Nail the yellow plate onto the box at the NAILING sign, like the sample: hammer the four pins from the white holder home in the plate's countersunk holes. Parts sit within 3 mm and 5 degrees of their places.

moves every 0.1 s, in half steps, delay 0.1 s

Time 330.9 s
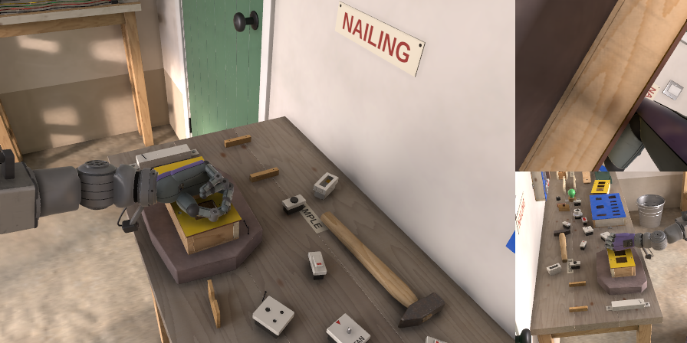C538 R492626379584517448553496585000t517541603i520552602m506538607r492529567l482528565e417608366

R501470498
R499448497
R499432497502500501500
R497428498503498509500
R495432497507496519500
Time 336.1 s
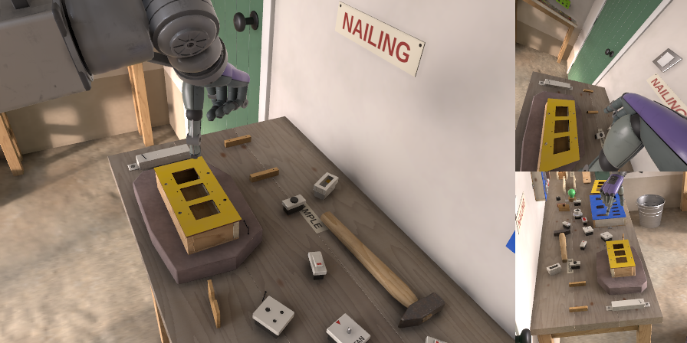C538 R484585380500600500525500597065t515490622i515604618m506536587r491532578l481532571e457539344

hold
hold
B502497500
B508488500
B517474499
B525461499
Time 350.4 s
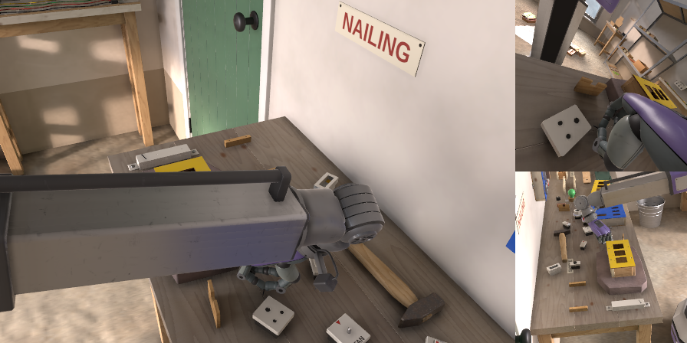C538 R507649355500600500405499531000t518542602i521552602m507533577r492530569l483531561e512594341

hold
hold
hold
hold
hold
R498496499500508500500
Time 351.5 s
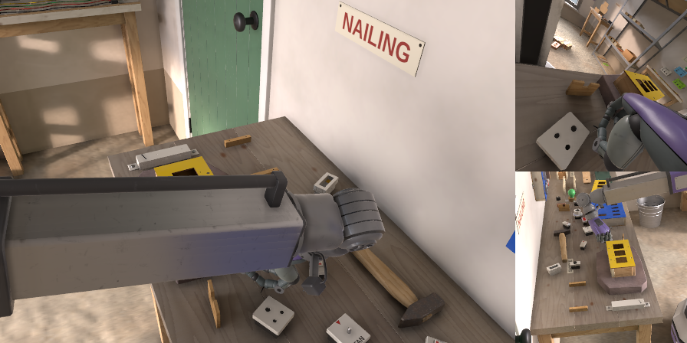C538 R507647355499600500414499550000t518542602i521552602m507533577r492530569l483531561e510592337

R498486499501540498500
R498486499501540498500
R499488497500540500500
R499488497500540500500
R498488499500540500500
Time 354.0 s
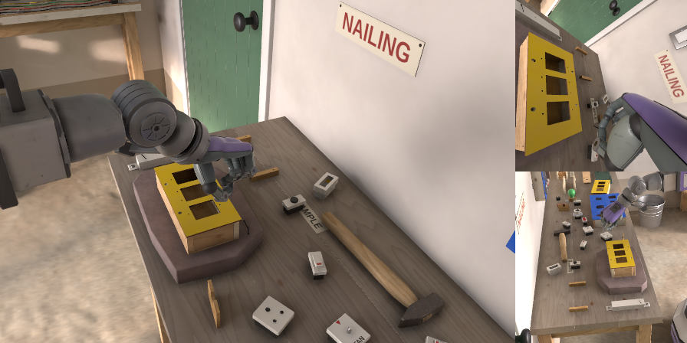C538 R493615376535592481547501588000t518542602i521552602m507533577r492530569l483531561e446565344

hold
hold
hold
Rt500503499m500500499r499500498l501500500
hold
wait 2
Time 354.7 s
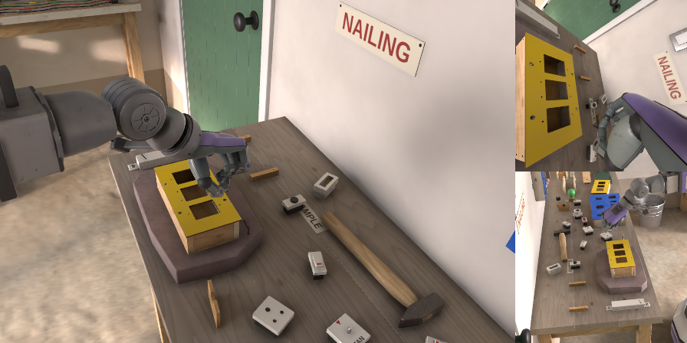C538 R492615377537591479549500587000t518542603i521552602m507533576r492530568l483531561e442566347

hold
R501500496
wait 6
Re500502500
Re500504500
Re500504500
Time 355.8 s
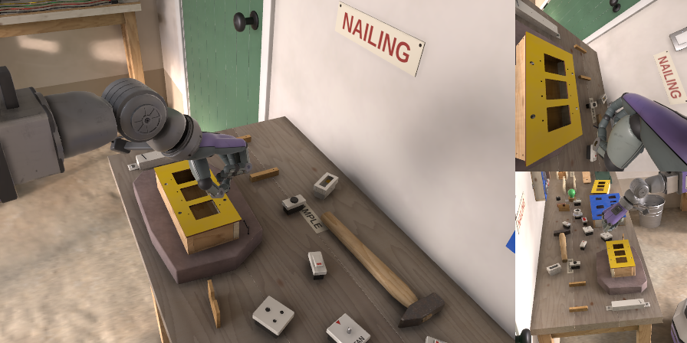C538 R492615377537591479549500587000t518542603i521552602m507533576r492530568l483531561e442566347

Re498504499
Re500504500
Re500506500
Re499506502
R499496497e500506500
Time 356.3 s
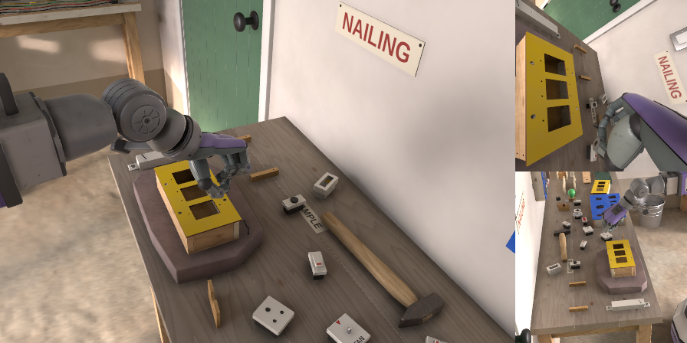C538 R492615377537591479549500587000t518542603i521552602m507533576r492530568l483531561e442567347

Re500508500
Re500506500
Re502510501
Re502508501
Re502510501
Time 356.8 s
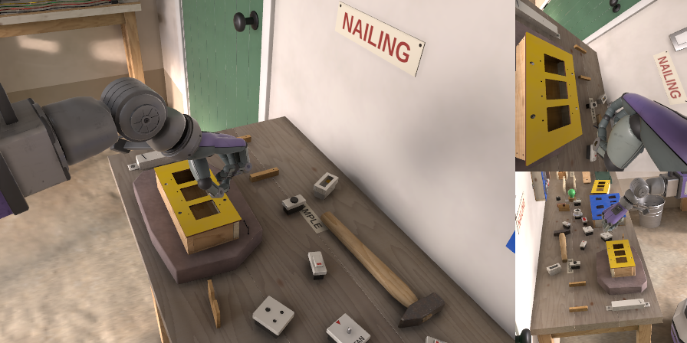C538 R492615377537591479549500587000t518542603i521552602m507533576r492530568l483531561e442569346

Re501508503
Re501508503
Re501508503
Re502510501
Re502510501
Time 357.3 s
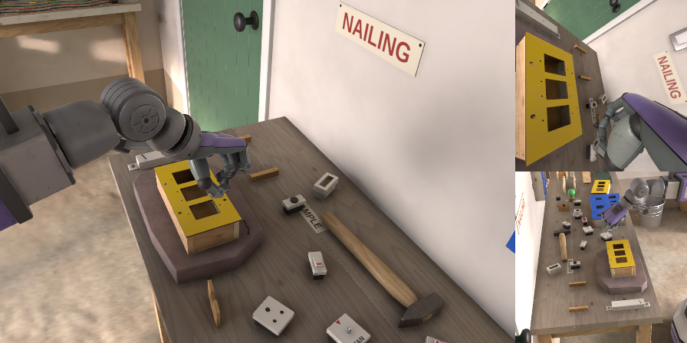C538 R492615377537591479549500587000t518542603i521552602m507533576r492530568l483531561e443571347

R501498498e502510501
Re501510503
Re501510503
Re501510503
Re502508501
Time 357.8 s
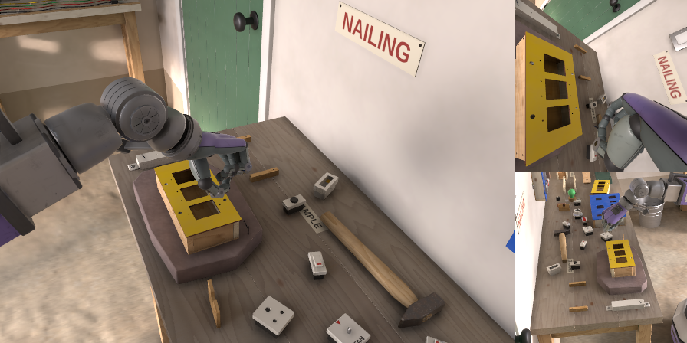C538 R492615377537591479549500587000t518542603i521552602m507533576r492530568l483531561e443574347

Re501506503
Re502506501
R498500499e501508503
hold
Re501506503
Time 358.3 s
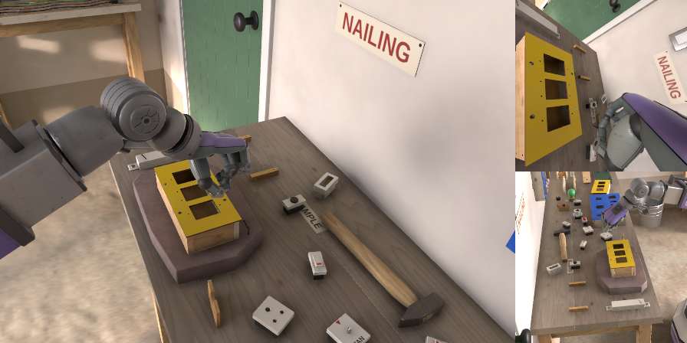C538 R492615377537591479549500587000t518542603i521552602m507533576r492530568l483531561e443575347

R501500498
hold
hold
R499500497
hold
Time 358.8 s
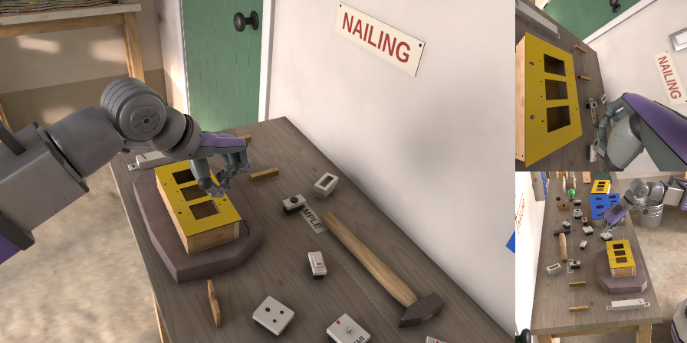C538 R492615377537591479549500587000t518542603i521552602m507533576r492530568l483531561e444576348

hold
R499500502497500493500
R497500505493500486500
R495500511487502477500
R494500513483502472500
R495500516480502468500
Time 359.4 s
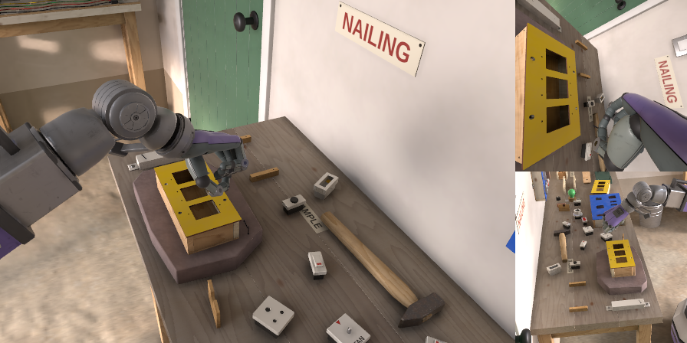C538 R492615379546584473550500587000t518542603i521552602m507533576r492530568l483531561e440578350

R495500516481502466500
R493500517481502466500
R493500514480502468500
R495502516480502468500
R495502516481502466500
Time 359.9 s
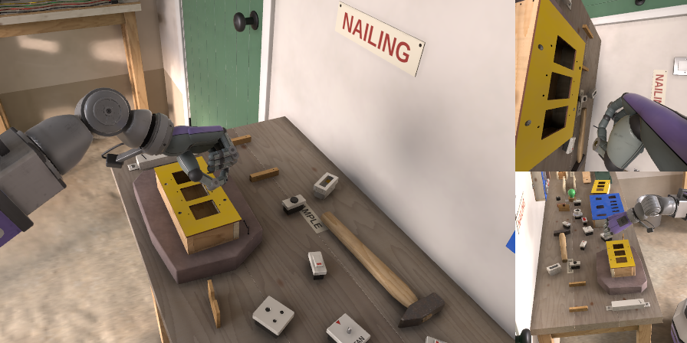C538 R491614382566563459552501586000t518542603i521552602m507533576r492530568l483531561e430585359

R495502516481502466500
R496502514480502468500
R496504514480502468500
R496506514482502469500
R498520511486500474500
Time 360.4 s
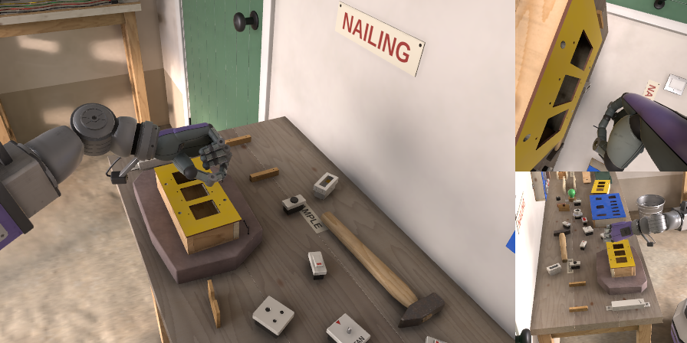C538 R490614386579535450553500585000t518542603i521552602m507533576r492530568l483531561e423596367

R498534506489500483500
R500538500496500492500
R498530499
R499516497
hold
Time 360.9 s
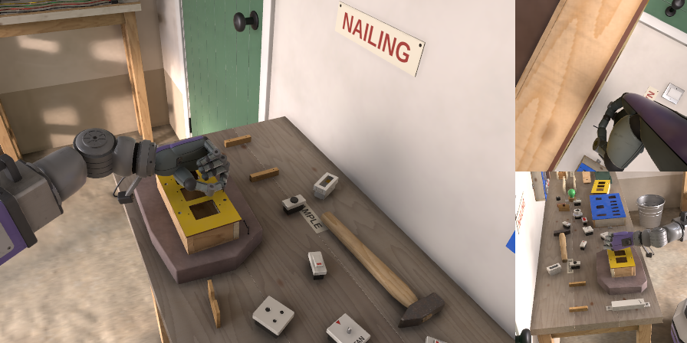C538 R490621388582523448554500584000t518542603i521552602m507533576r492530568l483531561e420607369

R501500498
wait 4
R490496493
R482492488
R469490482500502500500
R459490478499504497500
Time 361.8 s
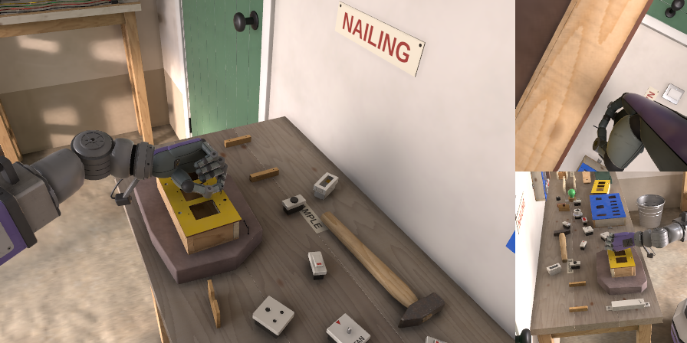C538 R488621387582524448553500584000t518542603i521552602m507533576r492530568l483531561e419607368

R453496474501514491500
R453500474502522487500
R452504475502530482500
R452504475502530482500
R461508479503526485500
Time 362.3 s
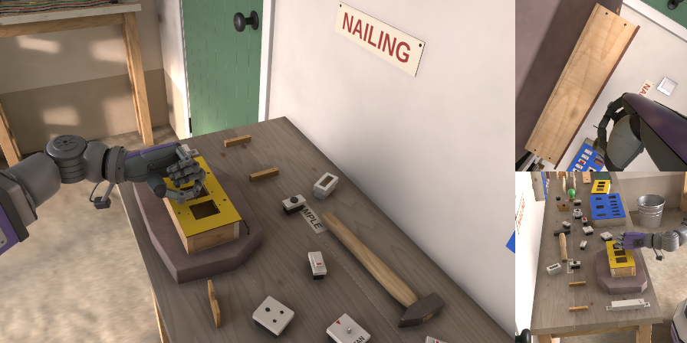C538 R477621381576518438564494577000t518542603i521552602m507533576r492530568l483531561e409610368

R473512482500520488500
R487516491
R495514497
R499508497500502500500
hold
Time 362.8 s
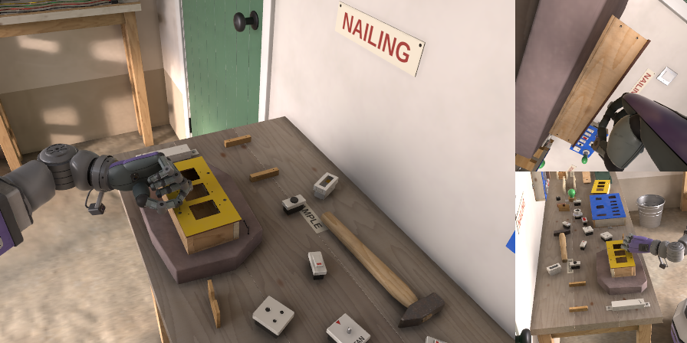C538 R471623378569512428573488568000t518542603i521552602m507533576r492530568l483531561e405616372

hold
hold
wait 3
Rt500502499i500497498m499500502r500500499l501501502
Rm500501504
Rm499501504
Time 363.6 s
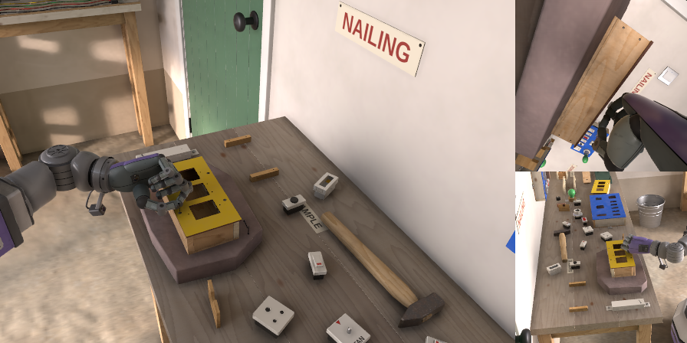C538 R471624378568512428573488567000t518542603i521552602m506533577r492530569l483531561e405616372

Rm500501504r500500499
Rm499502504
Rm500502504
Rm500502504
Rm500502504
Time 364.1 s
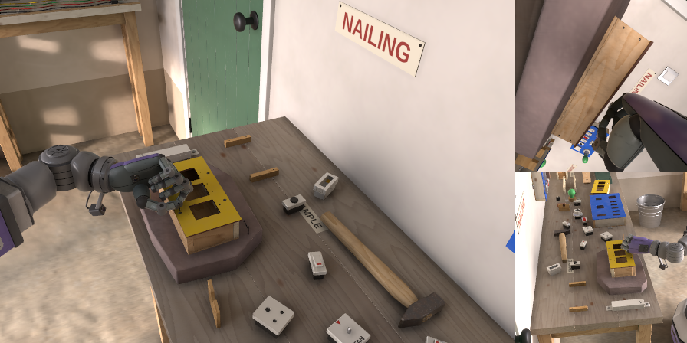C538 R471624378568512428573488567000t518542603i520552602m506536583r492530569l483531562e405616372

Rm500502504
hold
hold
Rm500498500
Rm500502504
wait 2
Rm499503504
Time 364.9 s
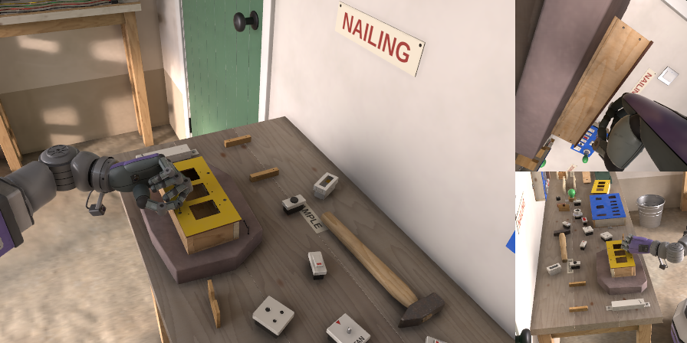C538 R471624378568512428573488567000t518542603i520552602m506539590r492530569l483531562e405616372

hold
Rm500503504
Rm500503504
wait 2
Rm500498500
hold
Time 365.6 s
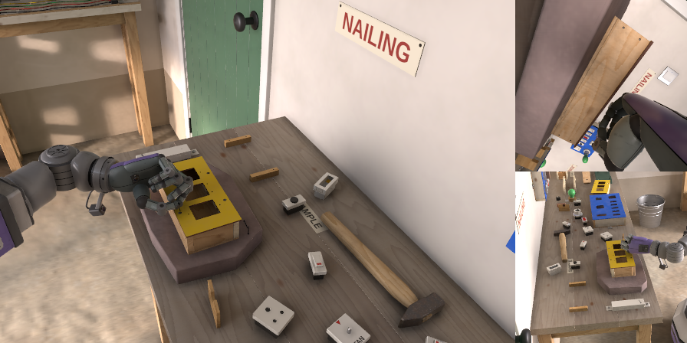C538 R471624378568512428573488567000t518542603i520552602m505542596r492530569l483531562e405616372

hold
Rm500498500
Rm500498500
Rm500498500
hold
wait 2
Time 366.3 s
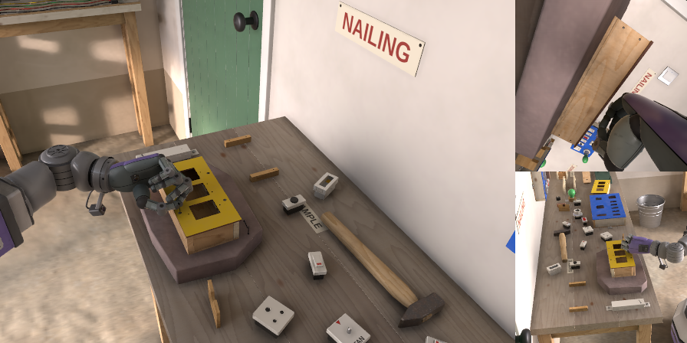C538 R471624378568512428573488567000t518542603i520552602m505540596r492530569l483531562e405616372

Rm500498500l500499500
hold
Rm500498500
Rm500498500
Ri500498499m500498500l501499501
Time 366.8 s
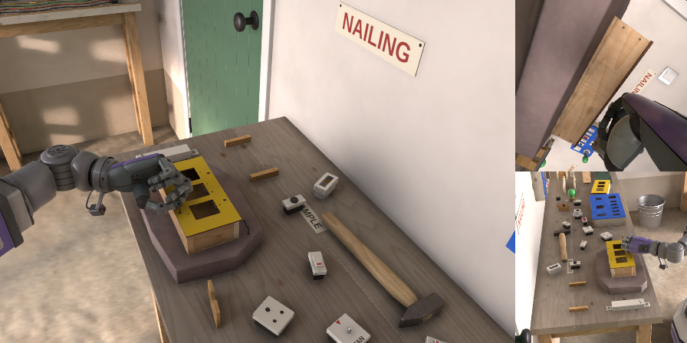C538 R471624378568512428573488567000t518542603i520552602m505539596r492530569l482530561e405616372

Rm500498500
Rm500498500
Rl501500502
hold
Ri500499499m500499500
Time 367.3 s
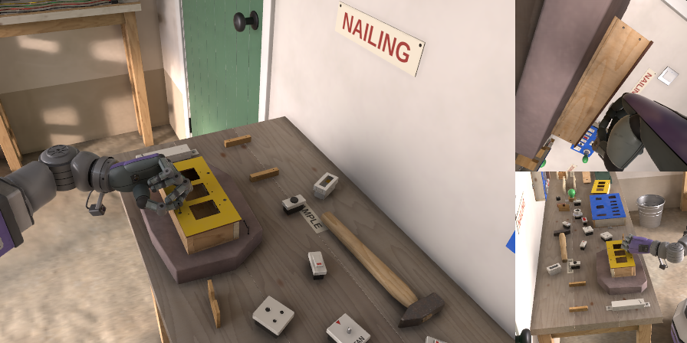C538 R471624378568512428573488567000t518542603i520552602m505537597r492530569l483529562e405616372

Rl501500502
Rm500499501
hold
Rl501500502
Rm500500503l501500503
Rm500500504
hold
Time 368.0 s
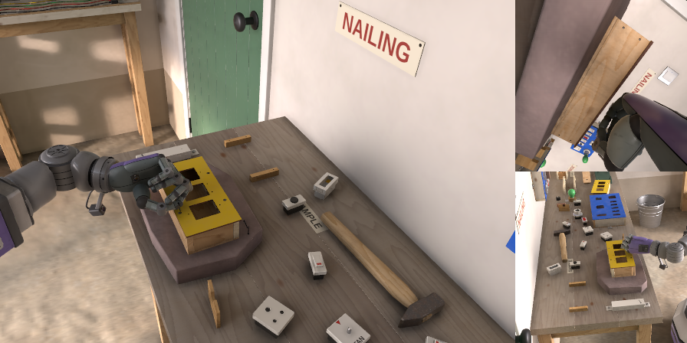C538 R471624378568512428573488567000t518542603i520552602m505536598r492530569l483529564e405616372

Rm500501504
Rm500502504
Rm500502505
hold
Rm500502504
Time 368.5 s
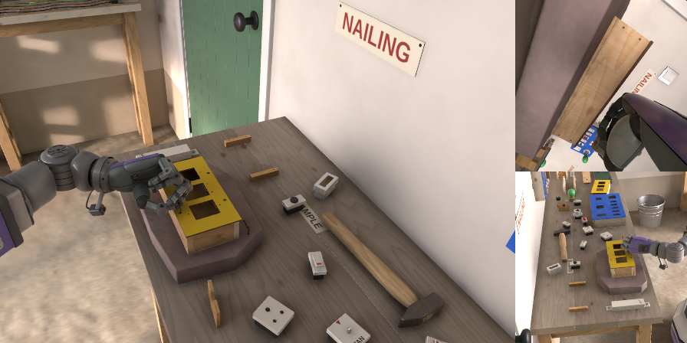C538 R471624378568512428573488567000t518542603i520552602m505537603r492530569l482528565e405616372

Rm500504505
Rm499510508
Rm499510508
Rm499511508
Rm500512507
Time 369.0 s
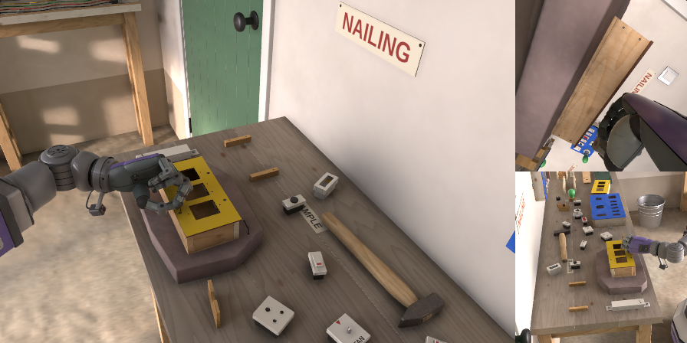C538 R471624378568512428573488567000t518543603i520552602m505545612r492530569l482528565e405616372

Rm500512506
Rm500512506
Rm500512505
hold
hold
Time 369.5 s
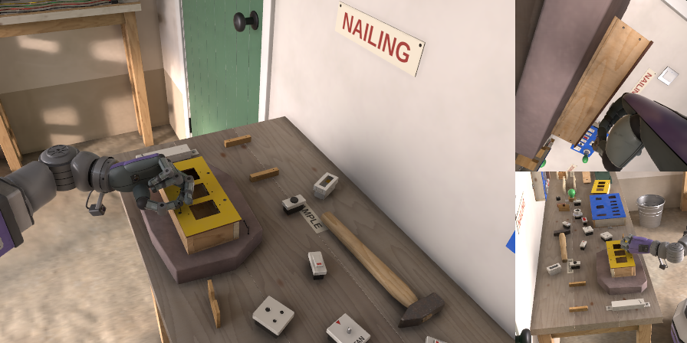C538 R471624378568512428573488567000t518543603i520552603m504562622r492530569l482528565e405616372

R500498500506500506500
R500498500510498514500
R498498499514498519500
R499498497512498518500
R499498497509498511500
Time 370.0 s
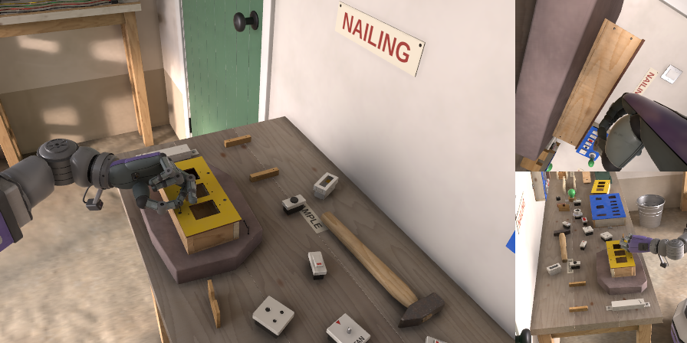C538 R471624378568521429573490567002t518543603i520552603m504567623r492530569l482528565e405613371

hold
hold
hold
hold
hold
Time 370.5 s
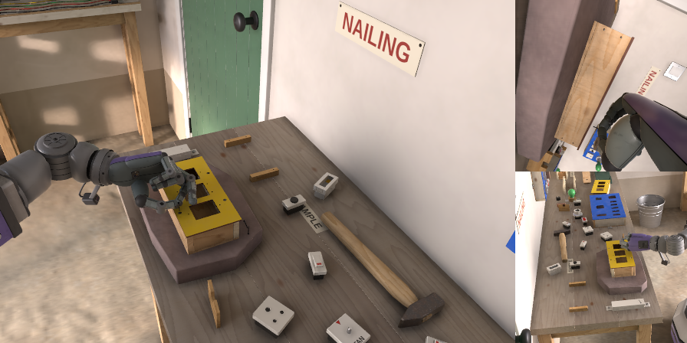C538 R471624378567527431573491567002t518543602i520552603m504567623r492530569l482528565e405610370

hold
hold
hold
hold
hold
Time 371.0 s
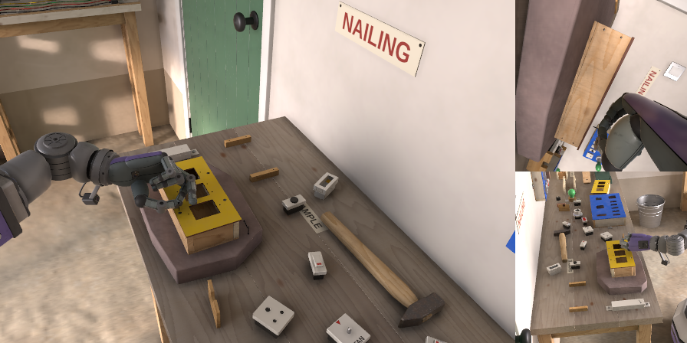C538 R470624378567527431573491567002t518543602i520553603m504567623r492530569l482528565e405610370

hold
hold
Rm500499500
Rm500492499
Rm500487495
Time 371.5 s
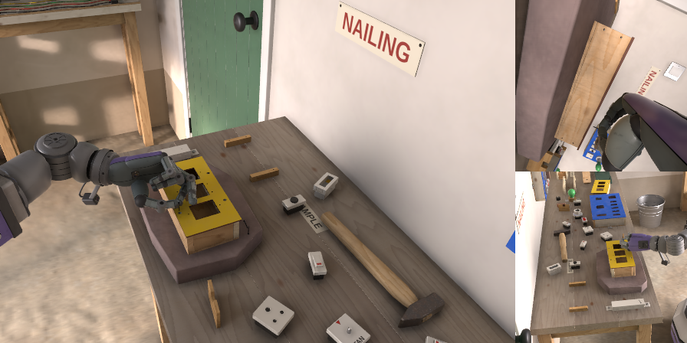C538 R470624378567527431573491567001t518543602i520553603m504567623r492530569l482528565e405610370

Rm501487495
Rm501488494
Rm501488493
R501498498m500489493
Rm500490493
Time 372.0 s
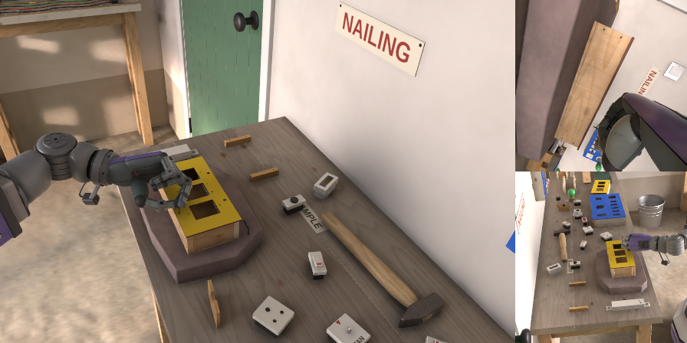C538 R470624378567527431573491567000t518544602i520553603m505547615r492530569l482528565e405610370

Rm500494495
Rm500495495
Rm501498499
Rm500500501
Rm500501501
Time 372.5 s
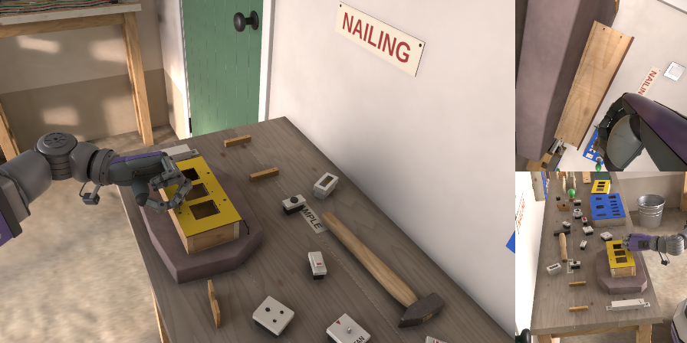C538 R471624378567527431573491567000t518543602i520552602m505538608r492530569l482528565e405610371

hold
Rm500501500
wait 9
R499500497494500501500
R499502497489500502500
R501502498486502503500
